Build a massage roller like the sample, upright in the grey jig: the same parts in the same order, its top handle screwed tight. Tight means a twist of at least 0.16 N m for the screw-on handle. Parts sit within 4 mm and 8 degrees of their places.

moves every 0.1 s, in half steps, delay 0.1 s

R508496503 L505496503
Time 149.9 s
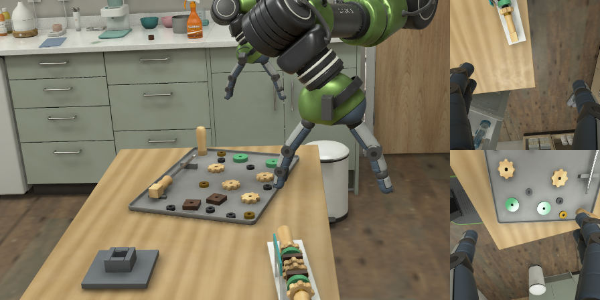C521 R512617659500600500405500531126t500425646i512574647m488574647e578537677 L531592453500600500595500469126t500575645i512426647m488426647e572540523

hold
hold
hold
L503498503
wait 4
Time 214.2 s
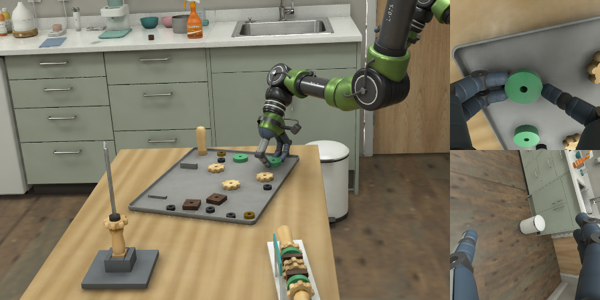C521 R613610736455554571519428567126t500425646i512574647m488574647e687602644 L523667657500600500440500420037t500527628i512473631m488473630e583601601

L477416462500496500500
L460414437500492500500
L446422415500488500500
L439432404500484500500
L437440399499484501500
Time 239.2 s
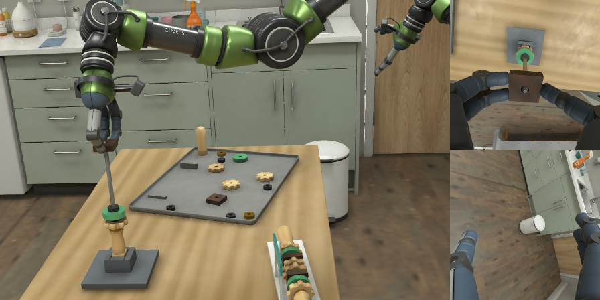C521 R613610736455554571519428567126t500425646i512574647m488574647e687602644 L436603527500600500491500400033t500526629i512475630m488475630e520563565

L506540500502500530500
L506548500503500540500
L506554498503500546500
L507558499504500547500
L506566500504500544500
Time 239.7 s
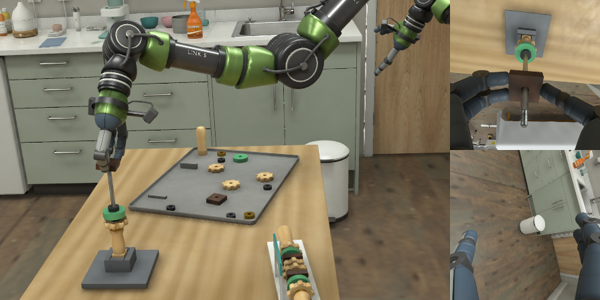C521 R613610736455554571519428567126t500425646i512574647m488574647e687602644 L436613527478598502491500400033t500526629i512475630m488475630e531576566

L506574500503500540500i500505498m500505498
L504576499501500526500
L503566500t500496499i500504499m500504498
L501544501t500499500i500501500m500501500
L503522500t500501500i500499500m500499500
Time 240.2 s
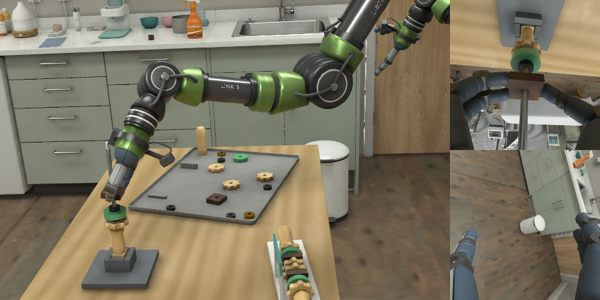C521 R613610736455554571519428567126t500425646i512574647m488574647e687602644 L436629527455589504491500400033t500526629i512475630m488475630e544587568

L503504500t500502499i500498500m500498500
Lt500503499i500496500m500496500
Lt500504500i500495500m500495500
Lt500505500m500495500
Lt500503501
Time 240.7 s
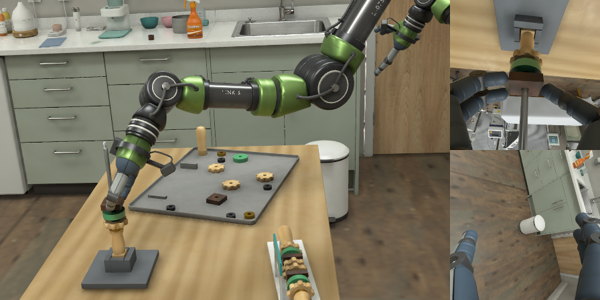C521 R613610736455554571519428567126t500425646i512574647m488574647e687602644 L436632527455589504491500400041t500529629i512471630m488471631e545587568

Li500498500
L506496500
L523488499t500501500
L544480498t500496500i500504500m500504500
L564486512t500488500i500512500m500512500
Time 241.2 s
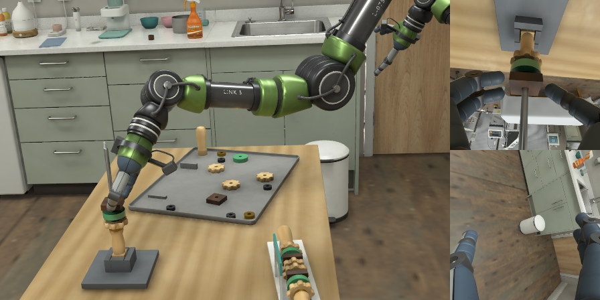C521 R613610736455554571519428567126t500425646i512574647m488574647e687602644 L439630527455589503491499400046t500532630i512469630m488469631e548589569

L573498528500502500500t500498499i500501500m500501500
L557508535496516496500t500498500i500501500m500502500
L533512535492530491500t500496500i500505500m500505500
L513516536489540488500t500495500i500505500m500505500
L507522544489542488500t500495500i500505500m500505500
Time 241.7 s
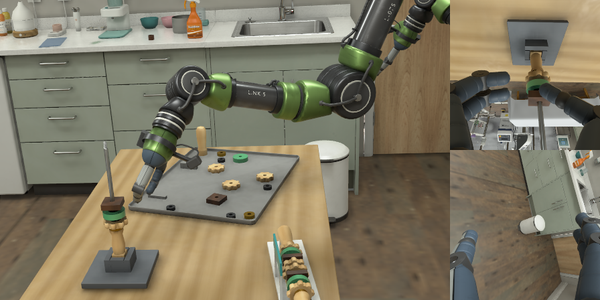C521 R613610736455554571519428567126t500425646i512574647m488574647e687602644 L449631533458591505480497402031t500524629i512476630m488476631e557594572

L507526553489542488500t500499500i500501500m500501500
L508528560489542488500t500496498i500502499m500503499
L509528564489542488500t500499500i500501500m500501500
L510528566489542488500t500497499i500502500m500503499
L509528564489542488500t500501501i500501501m500500501
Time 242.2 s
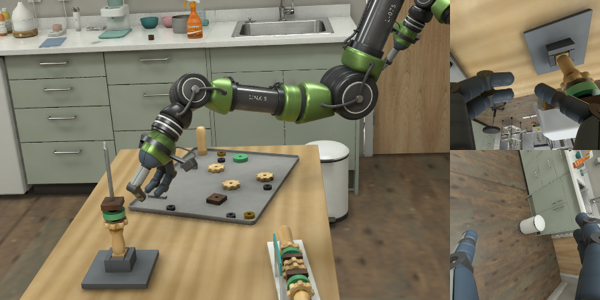C521 R613610736455554571519428567126t500425646i512574647m488574647e687602644 L450638545470595509450492414023t500520629i512479630m488480630e559595575

L509530564489542488500
L507532566489542488500m500499500
L507530566489542488500
L507530566489542488500
L508530563489542488500
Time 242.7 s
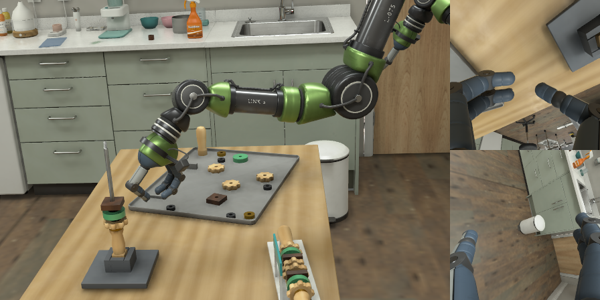C521 R613610736455554571519428567126t500425646i512574647m488574647e687602644 L452645559482598508424492435024t500521629i512480631m488480630e560596578

L506528561489544488500
L506524558489544488500
L505522551489542488500
L507520547492540488500
L507520547492538488500
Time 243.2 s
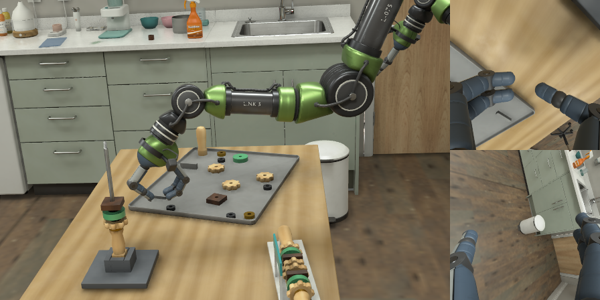C521 R613610736455554571519428567126t500425646i512574647m488574647e687602644 L453651572494600504407496464024t500521629i512480631m488480630e559596581

L507522556492534491500
L510532577495522494500
L511538594
L512536589
L510528569
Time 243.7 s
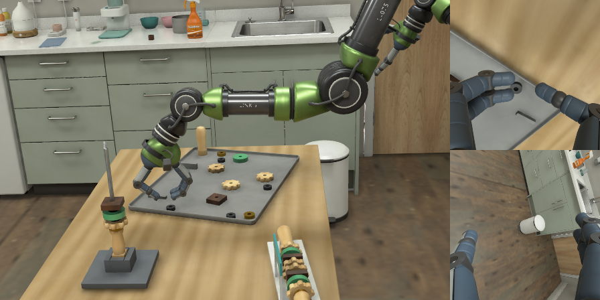C521 R613610736455554571519428567126t500425646i512574647m488574647e687602644 L455658588500600500402500482024t500521629i512480631m488480630e558595585

L508514539
L505506517
hold
hold
hold
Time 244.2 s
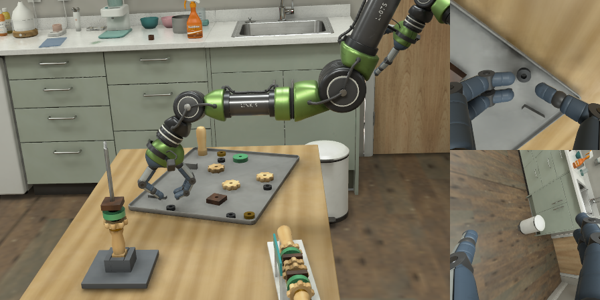C521 R613610736455554571519428567126t500425646i512574647m488574647e687602643 L455661595500600500402500482024t500521629i512480631m488480630e558595588

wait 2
L501514499500502500500
L501530499
L504540499
L503538500t500496500i500504500m500504500
L503526500t500495500i500505500m500505500
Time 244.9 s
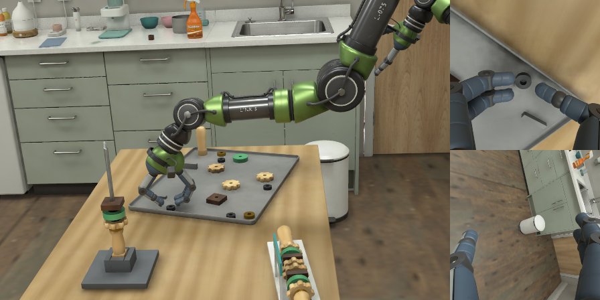C521 R613610736455554571519428567126t500425646i512574647m488574647e687602644 L455667595500600500402500482024t500521629i512480631m488480630e557595588

L503514500t500495500i500505500
Lt500495500i500505500m500505500
Lt500501500i500500499m500505500
Lt500499500i500501499m500501500
L504504499t500498499i500502499m500501499
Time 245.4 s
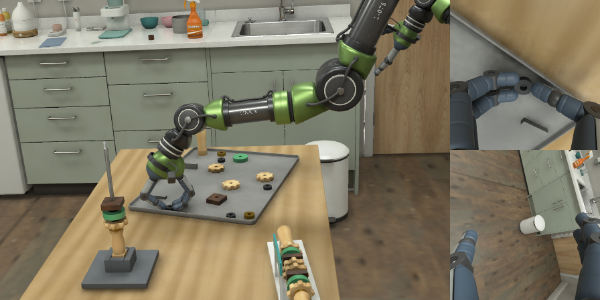C521 R613610736455554571519428567126t500425646i512574647m488574647e687602644 L455669595500600500402500482014t500517629i512484631m488485631e557595588

Lm500500499
Lm500501499
hold
L504500499
L504490499
L504476499
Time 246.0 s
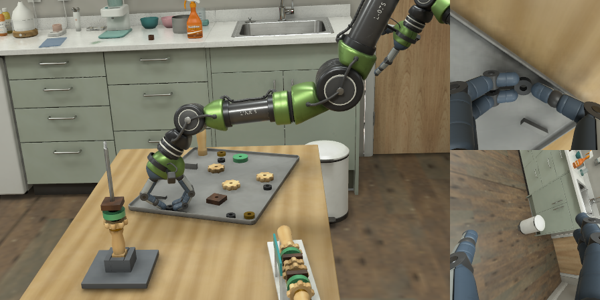C521 R613610736455554571519428567126t500425646i512574647m488574647e687602644 L455669595500600500402500482014t500516629i512485631m488485630e557595588

L503452497
L500432492
L498414480500496500500
L493406468500492500500
L494418466500480500500
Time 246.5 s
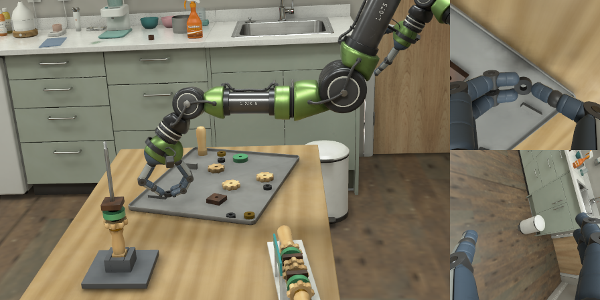C521 R613610736455554571519428567126t500425646i512574647m488574647e687602644 L455657593500600500402500481014t500516629i512485631m488485630e558595588

L492434467500468500500
L491438463499458499500
L489432454499456499500
L488424447499456499500
L485418441500456500500
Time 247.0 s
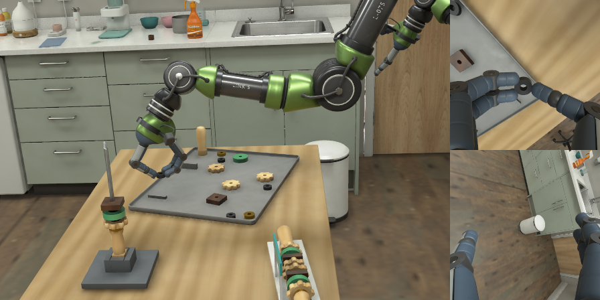C521 R613610736455554571519428567126t500425646i512574647m488574647e687602644 L452641584500600500410500456014t500516629i512485631m488485630e555594587

L487416440500454500500
L485416438500454500500
L487418440499456499500
L487416440499456499500
L485416441499456499500
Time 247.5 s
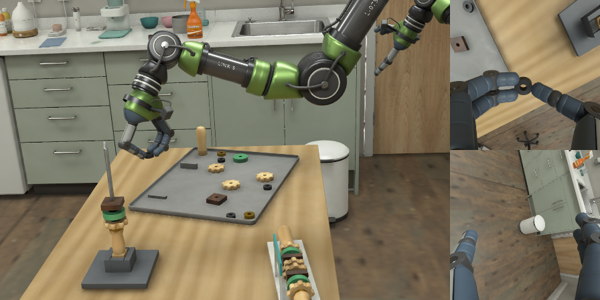C521 R613610736455554571519428567126t500425646i512574647m488574647e687602643 L449623571500600500430500429014t500516629i512485631m488485630e546589584

L487416440500456500500
L487416440500456500500
L487416440500456500500
L486420443497456500500
L488426444497456500500
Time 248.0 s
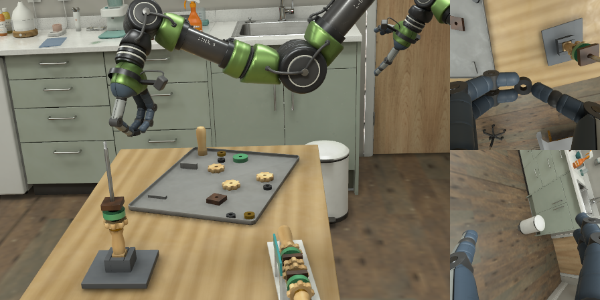C521 R613610736455554571519428567126t500425646i512574647m488574647e687602643 L445605558500600501458500409014t500516629i512485631m488485630e534581580

L490438450500456500500
L490450453500456500500
L488458441500464500500
L482460425499476499500
L479470407
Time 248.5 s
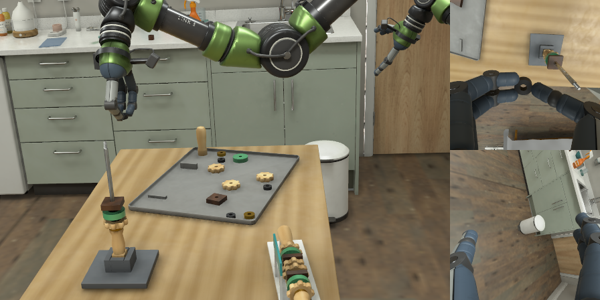C521 R613610736455554571519428567126t500425646i512574647m488574647e687602643 L441593544500600500489500401014t500516629i512485631m488485630e523568573

L476484398500496500500
L480498411
L486504433
L492504464
hold
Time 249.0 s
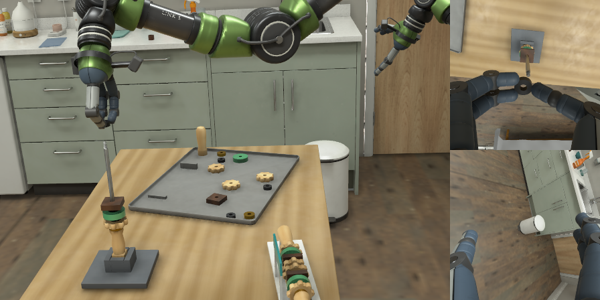C521 R613610736455554571519428567126t500425646i512574647m488574647e687602643 L436592527501600500491500400014t500516629i512485631m488485630e518560565

hold
L504496499499500501500
hold
L504500499
L503516500
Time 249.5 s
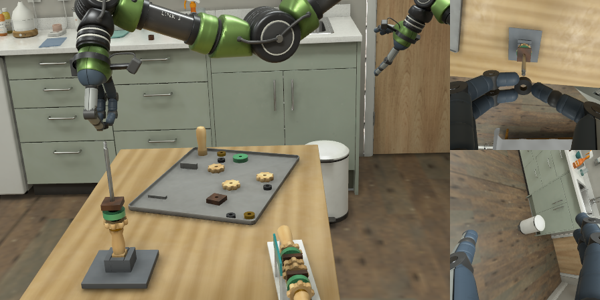C521 R613610736455554571519428567126t500425646i512574647m488574647e687602644 L436592526500600500491500400014t500516629i512485631m488485630e518560564

L503532500
L504540502
L506538500
L503534500500500503500
L504532499
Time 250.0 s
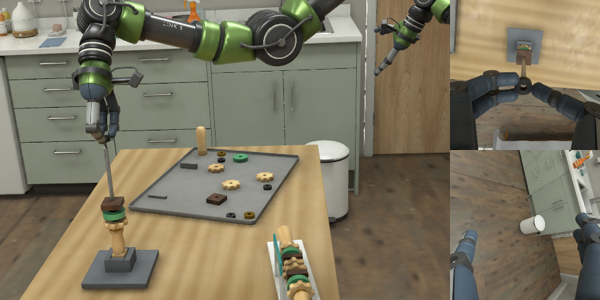C521 R613610736455554571519428567126t500425646i512574647m488574647e687602644 L436599526501600500491500400014t500516629i512485631m488485630e519562565

L504532499501500507500
L504532499502500511500
L504538499501500523500
L504546499502500536500
L507554499503500543500
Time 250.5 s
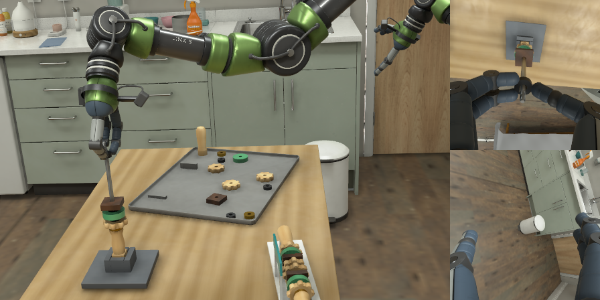C521 R613610736455554571519428567126t500425646i512574647m488574647e687602644 L436608526491600500491500400014t500516629i512485631m488485630e523567565

L507558499503500546500
L506560500504500547500
L506564500504500544500
L506562500504500531500
L506556500502500517500
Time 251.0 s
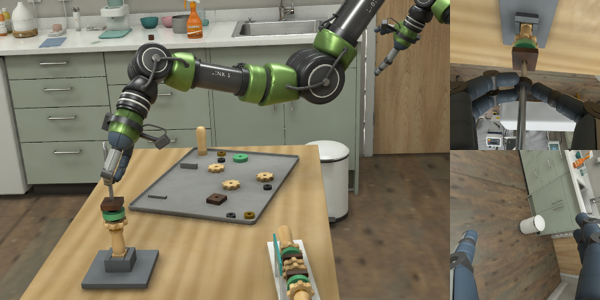C521 R613610736455554571519428567126t500425646i512574647m488574647e687602644 L436621526459591503491500400014t500516629i512485631m488485630e540583567

L503536500t500499500i500501500
L503520500t500501500i500499500m500499500
Lt500503500i500498500m500498500
Lt500504500i500496500m500496500
Lt500504500i500496500
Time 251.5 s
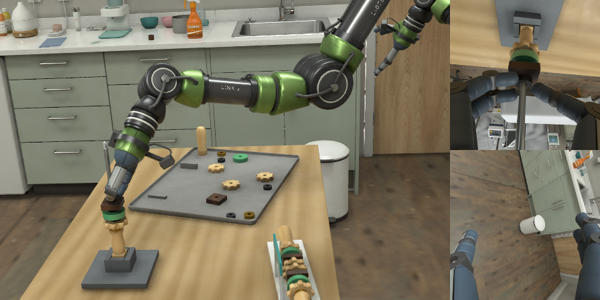C521 R613610736455554571519428567126t500425646i512574647m488574647e687602644 L436628526455589504491500400017t500518629i512483631m488484630e545587568

hold
hold
L523486499m500499500
L545478500
L572482511
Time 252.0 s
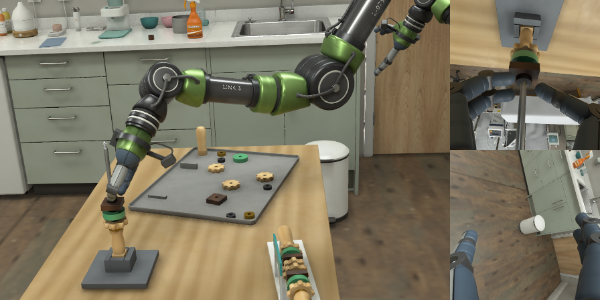C521 R613610736455554571519428567126t500425646i512574647m488574647e687602644 L437627526455589504491500400023t500521629i512480631m488480630e545587568

L588494529t500504500i500496499m500496500
L584512559499502493500t500513501i500488500m500487501
L570526585497506484500t500514503i500486503m500486503
L558536604497508479500t500510503
L553540611497506479500m500495502
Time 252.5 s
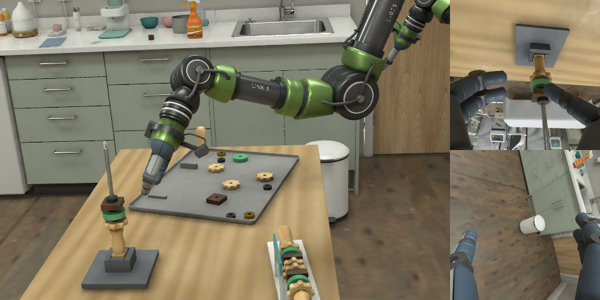C521 R613610736455554571519428567126t500425646i512574647m488574647e687602644 L454628537460591503490499401047t500533631i512468633m488469632e559595574

L552540612498506480500
L552540612498506483500
L553540611498506483500
L554540612498506483500
L553540614498506483500
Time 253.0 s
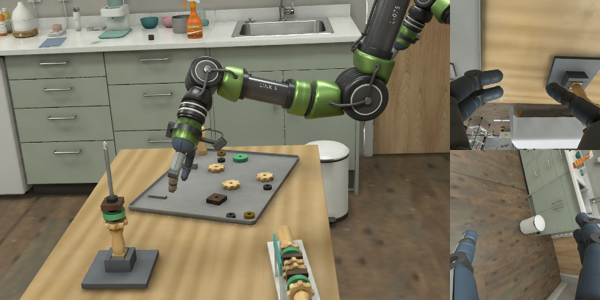C521 R613610736455554571519428567126t500425646i512574647m488574647e687602644 L465638562473596503485498401052t500535633i512465634m488466634e567599582

L552540612500506482500
L552540612498506480500
L552542612498506480500
L552542612497506481500
L553540611498506483500
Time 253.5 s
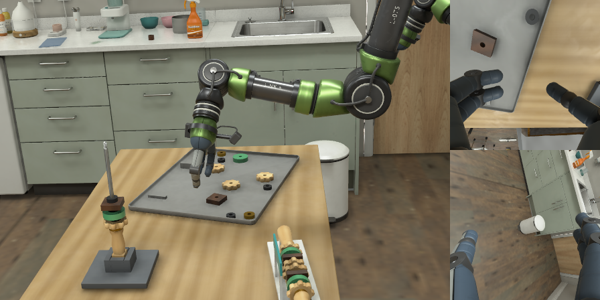C521 R613610736455554571519428567126t500425646i512574647m488574647e687602644 L477647587487599501480499402052t500535633i512465634m488466634e572600587

L553540611498508480500
L552540612498508480500
L550542611
L551542605
L543534588
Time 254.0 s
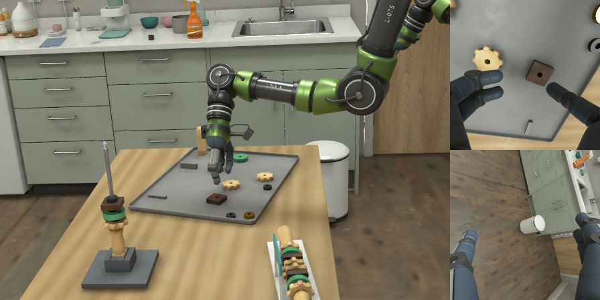C521 R613610736455554571519428567126t500425646i512574647m488574647e687602644 L488657612499600499476499403052t500535633i512465634m488466634e572600593

L533524564501500499500
L519514537
hold
hold
hold
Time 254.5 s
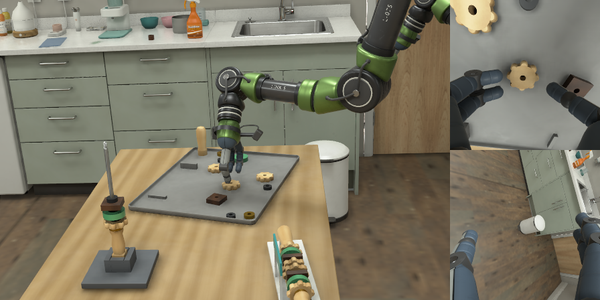C521 R613610736455554571519428567126t500425646i512574647m488574647e687602643 L493661623500600499476499403052t500535633i512465634m488466634e572599597

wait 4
L500498497
hold
hold
hold
L501512501
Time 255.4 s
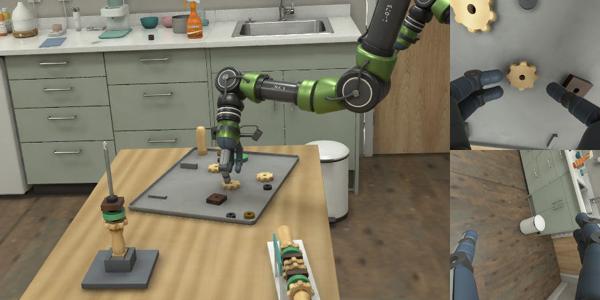C521 R613610736455554571519428567126t500425646i512574647m488574647e687602644 L493661622500600500476500403052t500535633i512465634m488466634e572599597

L501526501
L501534501
L500532500t500496497i500504497m500504497
L500526500t500495497i500505497m500505497
L501518499
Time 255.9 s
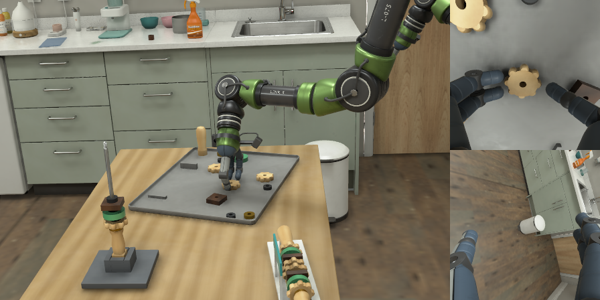C521 R613610736455554571519428567126t500425646i512574647m488574647e687602644 L493667623500600500476500403048t500533631i512467632m488468632e572599597

L501510499t500497499i500504499m500504499
L501506499t500495500i500505500m500505500
L501502499t500495500i500505500m500505500
Lt500499500i500501500m500501500
Lt500497498i500502498m500502498
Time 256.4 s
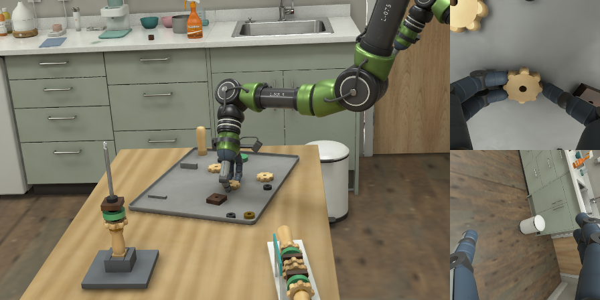C521 R613610736455554571519428567126t500425646i512574647m488574647e687602644 L493669623500600500476499403040t500529630i512472631m488472631e571599597

L503502500501500499500t500494497i500504498m500504498
Lt500493497i500505498
Lm500505499
L501498499
L501486499
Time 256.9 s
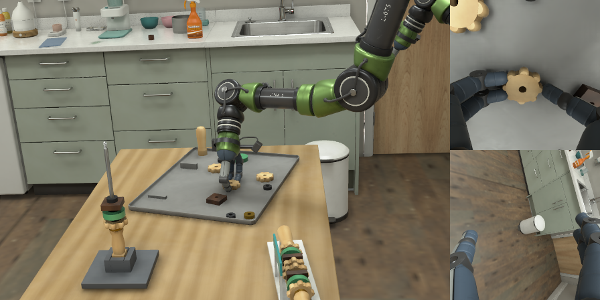C521 R613610736455554571519428567126t500425646i512574647m488574647e687602644 L493669623500600500476500403039t500528629i512472630m488473630e571599597

L501470499
L499448493
L495430486
L484414466500498500500
L472406447
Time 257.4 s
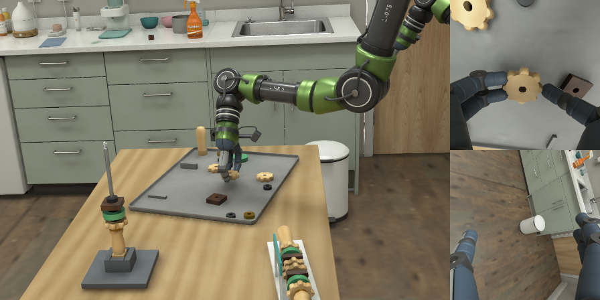C521 R613610736455554571519428567126t500425646i512574647m488574647e687602644 L492660621500600500476500403039t500528629i512472630m488473631e572599597

L459408427500496500500
L451414415500494500500
L447420408500494500500
L447422405499494501500
L449422406497494500500
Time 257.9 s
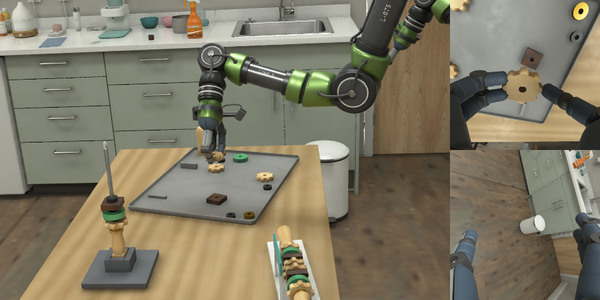C521 R613610736455554571519428567126t500425646i512574647m488574647e687602644 L482641605500600501479501402039t500528629i512472630m488473631e567598594

L449424406497494500500
L447422408500494500500
L447422405500494500500
L449422406
L449424406499496501500
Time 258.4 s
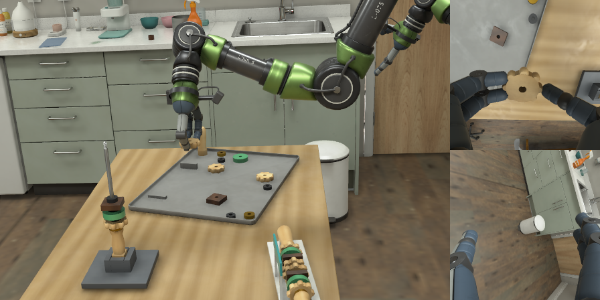C521 R613610736455554571519428567126t500425646i512574647m488574647e687602644 L470624584500600501483501401039t500528629i512472630m488473631e556594590

L449422406499494501500
L449422406
L449422406499494501500
L449422406499494501500
L449424406500494500500
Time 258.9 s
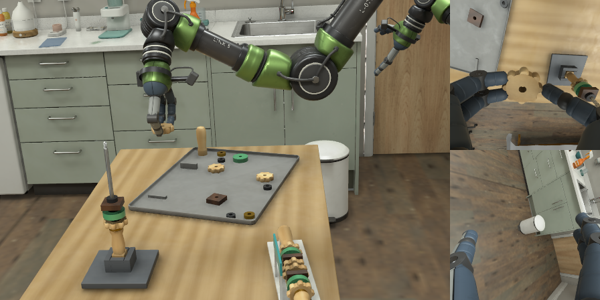C521 R613610736455554571519428567126t500425646i512574647m488574647e687602643 L458607563500600500487500401039t500528629i512472630m488473631e541586583

L449428404500494500500
L445440399
L444452395499496501500
L441472392
L442490396
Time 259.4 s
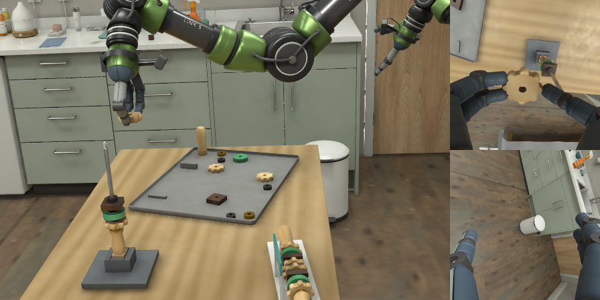C521 R613610736455554571519428567126t500425646i512574647m488574647e687602643 L445594541501600501491501400039t500528629i512472630m488473631e526573573

L454502415
L468506437
L484506466
hold
hold
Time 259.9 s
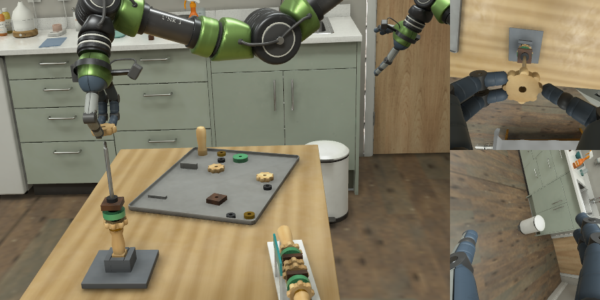C521 R613610736455554571519428567126t500425646i512574647m488574647e687602644 L436595526501600500491501400039t500528629i512472630m488473631e519561564

hold
hold
Lt500495499m500505498
hold
hold
hold
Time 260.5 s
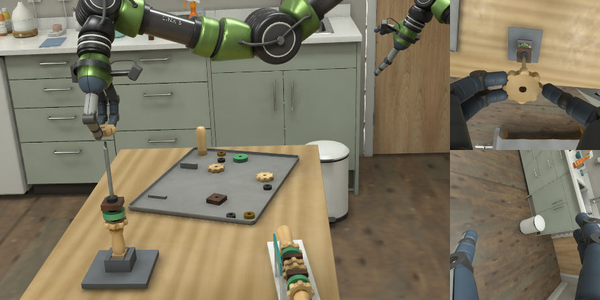C521 R613610736455554571519428567126t500425646i512574647m488574647e687602644 L436595526500600500491500400039t500529629i512472630m488473630e519561564

L506496500
hold
hold
hold
L503510500
L501522499
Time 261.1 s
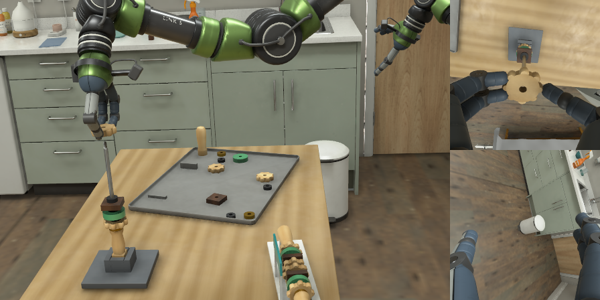C521 R613610736455554571519428567126t500425646i512574647m488574647e687602644 L436595526500600500491500400039t500529629i512472630m488473630e519561564

L503532500
L503532500
L504530499
L504530499
L504530499500500506500
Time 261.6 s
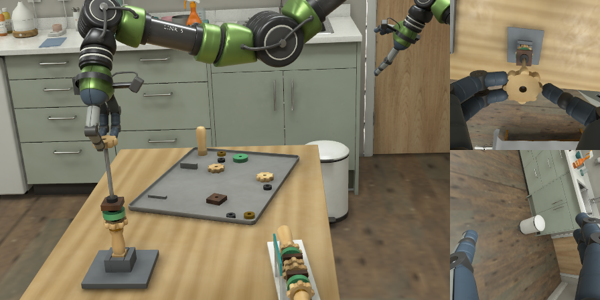C521 R613610736455554571519428567126t500425646i512574647m488574647e687602644 L436601526500600500491500400039t500529629i512472630m488473630e520562565

L504530499501500513500
L504536499501500526500
L504542499504500534500
L506550500505500541500
L506552500504500544500
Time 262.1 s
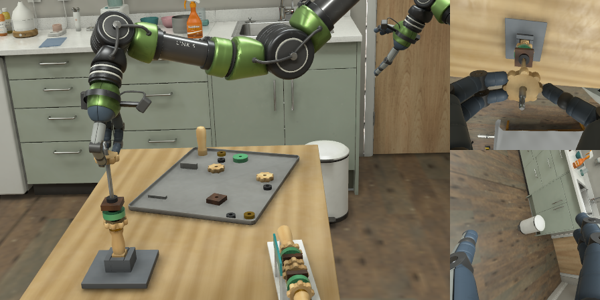C521 R613610736455554571519428567126t500425646i512574647m488574647e687602644 L436610526488599501491500400039t500529629i512472630m488473630e526571565

L506558500503500546500
L506558500503500543500
L506556500502500533500
L503548500502500520500t500495498i500503499m500504498
L503538500t500498500i500501500m500501500
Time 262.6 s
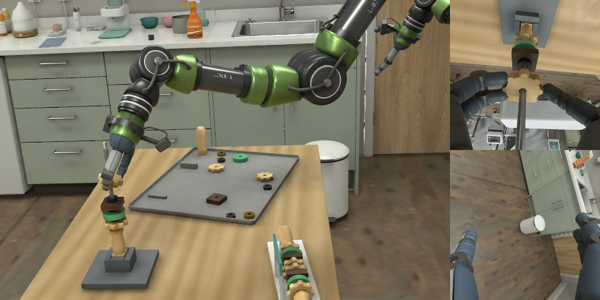C521 R613610736455554571519428567126t500425646i512574647m488574647e687602644 L436621526458591504491500400038t500529629i512473630m488473630e542585567

L501518499t500504501i500497501m500497501
Lt500509504i500492503m500491504
L504498499t500509504i500492504m500491504
Li500494503
hold
